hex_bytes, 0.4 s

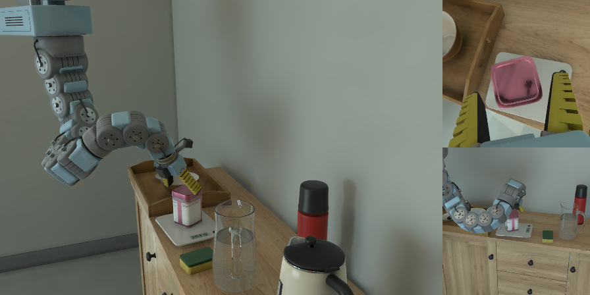R -130 511 1282, 30 88 37, 79 0 -61, 92. Base. Camera 654, -1 28 96, 100 2 0

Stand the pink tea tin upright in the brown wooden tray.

802802790800800800000800800800
